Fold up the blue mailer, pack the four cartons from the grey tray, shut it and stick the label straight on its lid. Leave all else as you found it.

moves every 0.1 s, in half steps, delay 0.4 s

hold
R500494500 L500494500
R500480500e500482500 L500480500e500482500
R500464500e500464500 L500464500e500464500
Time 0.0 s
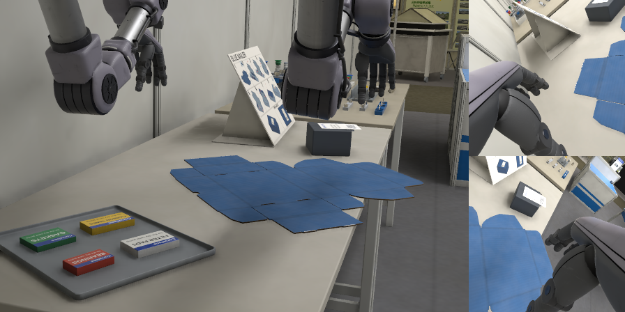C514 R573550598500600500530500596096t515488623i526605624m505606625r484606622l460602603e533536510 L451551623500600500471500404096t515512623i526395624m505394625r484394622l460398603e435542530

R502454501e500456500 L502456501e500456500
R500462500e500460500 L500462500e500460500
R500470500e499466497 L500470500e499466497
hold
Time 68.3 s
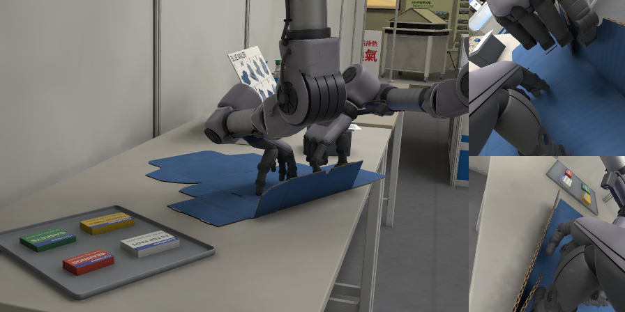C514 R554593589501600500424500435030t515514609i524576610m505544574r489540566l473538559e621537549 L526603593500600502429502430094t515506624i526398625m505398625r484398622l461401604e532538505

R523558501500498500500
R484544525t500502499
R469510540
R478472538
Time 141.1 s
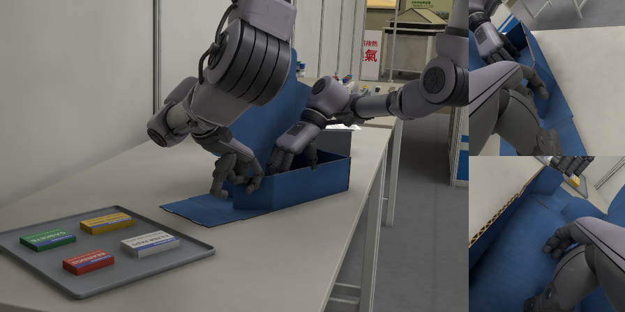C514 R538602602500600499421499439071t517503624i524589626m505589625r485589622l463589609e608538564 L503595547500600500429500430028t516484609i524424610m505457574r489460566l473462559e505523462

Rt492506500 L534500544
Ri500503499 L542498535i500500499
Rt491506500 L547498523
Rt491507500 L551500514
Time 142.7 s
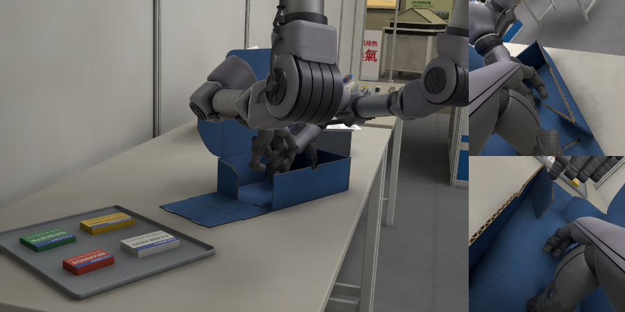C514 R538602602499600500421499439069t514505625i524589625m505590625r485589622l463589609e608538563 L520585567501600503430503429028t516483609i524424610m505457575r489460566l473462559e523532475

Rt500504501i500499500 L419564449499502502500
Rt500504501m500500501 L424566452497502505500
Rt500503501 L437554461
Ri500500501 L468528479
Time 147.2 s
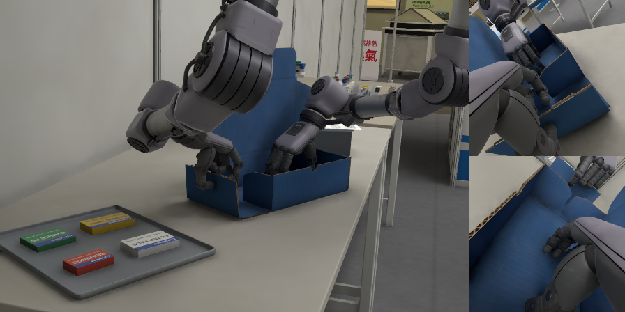C514 R538603602500600500422500438070t516503624i524588625m505589624r485589622l463589609e607538564 L495594558510599510430514430017t516478609i523434610m505457575r489460566l473462559e500526471

Li500505500
Li500506500
Li500506500
Li500506500
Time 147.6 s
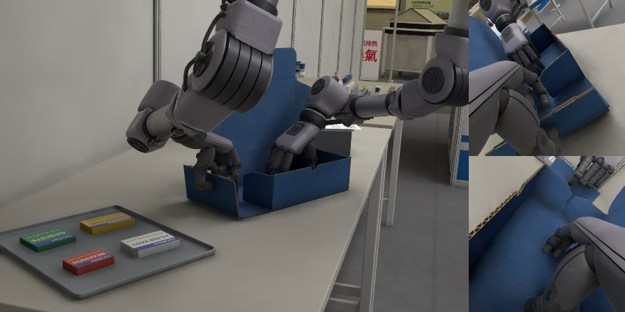C514 R538603602500600500422500438070t516503624i524588625m505589624r485589622l463589609e607538564 L495594558510599510430514430016t516480609i522440610m505457575r489460566l473462559e500526470

Lt500496499i500502498m500500499
Lt501489497i500506494m500500497r500500498l500500498
Lt501481494i499512489r500500497
Lt502478492i499516487m500500497l500500497
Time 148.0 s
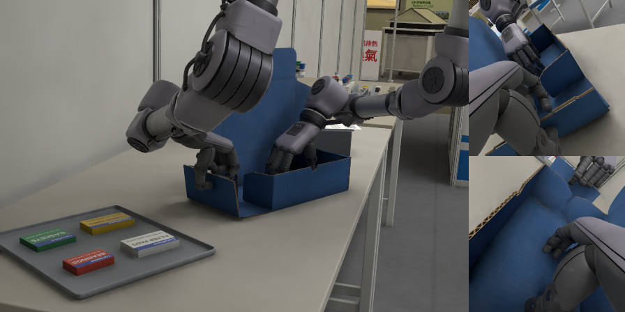C514 R538603602500600500422500438070t516503624i524588625m505589624r485589622l463589609e607538564 L495594558510599510430514430013t516480609i521447610m505457575r489460566l473462559e500526470

Lt502481492i499511492m500500497r500500497
L504500501t503475488i499514492m500500497r500500497l500500498
L508488505502500497500t503475487i499516490m500500497l500500498
L513474509505500496500t503474486i499516489m500500497r500500497l500500498
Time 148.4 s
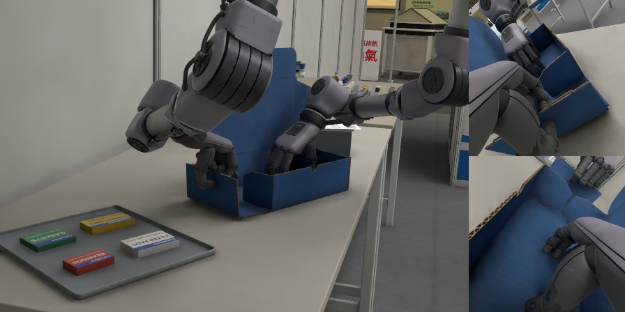C514 R538603602500600500422500438070t516503624i524588625m505588624r485589622l463589609e607538564 L494594558510599510430514430001t516472608i521457602m505457572r489459564l473462558e500526470

L522462517506500494500t503473484i499515486m500500497r500499497l500500498
L530456527507502493500i499515485m500500497l500499498
R508528498 L537456534510502492500i499516484m500500497r500499497l500499498
L544460538510500492500
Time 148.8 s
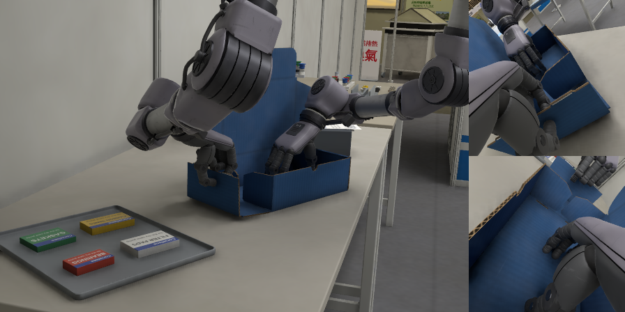C514 R538603602500600500422499438070t516503624i524588625m505588624r485589622l463589609e607538564 L495592559511599511431515430000t516471610i521457605m505456569r489459561l473462555e500526470

L548468543509502489500i499520480m500499497r500499498l500499498
L553476547509502489500t504474485i499522478
L554486549509502489500
L553496547508502491500t503477488i498525474l500499499
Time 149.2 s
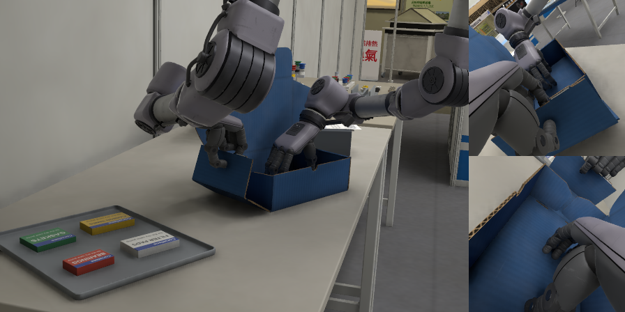C514 R537603602500600500422499438070t515502624i524587625m505588624r485589622l463589609e607538564 L501582564514598515431521430001t516471610i521454609m505456565r488458557l473461553e501526470

L535502530507502493500t503479492
L514504512t503481494i499525472
Lt503482496
hold
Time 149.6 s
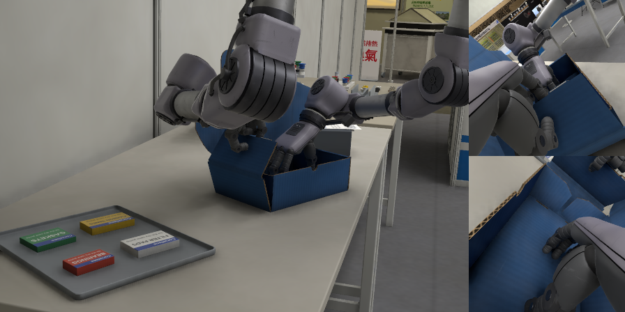C514 R537603602500600500422499438070t516503624i524588625m505588624r485589622l463589609e607538564 L512577574520596520433528432000t516468606i521450612m505455563r488457556l472461551e509531476

Lt503482496i498525472
Lt502486501i498521486m500501503
Lt500502514i500501506m500504518r501505510l501503504
Lt498525521i503468517m500482551r501500541l502507523
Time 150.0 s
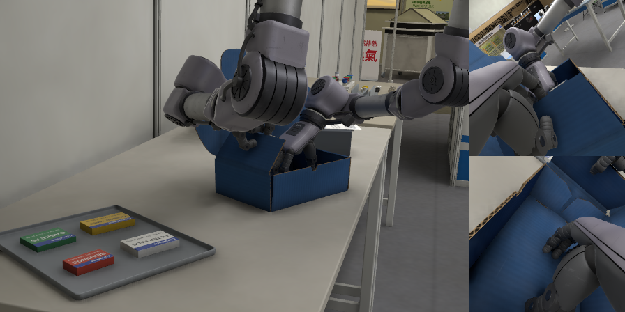C514 R538603602500600500422500438070t516503624i524588625m505589624r485589622l463589609e607538564 L515577577522595522433531433000t516467604i521450611m505455563r488457556l472460550e514533480

Lt496542517i504454511m500448558r499470563l499491549
Lt496545510i504459502m500440543r496440556l491454553
Lt501525499i502481498m500456515r495435527l486433530
Lt503510498i501488497m500478500
L501500498t502504499m500489499r498482497l494473494
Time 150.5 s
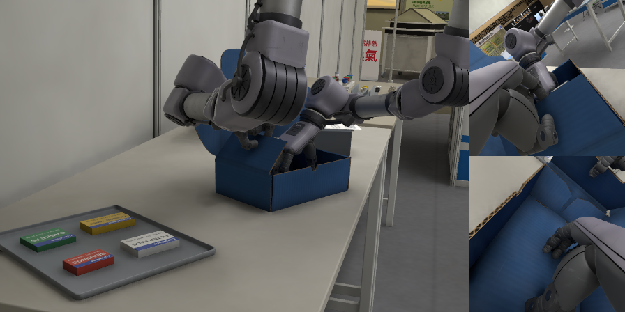C514 R538603602500600500422500438070t516503624i524588625m505588624r485589622l463589609e607538564 L515576577522595522433531433000t516464609i521444619m505459573r489461561l473462553e514533480

Lt502502500m500494500
Lm500498500r500498500
Ll500499500
L504488501t502498501
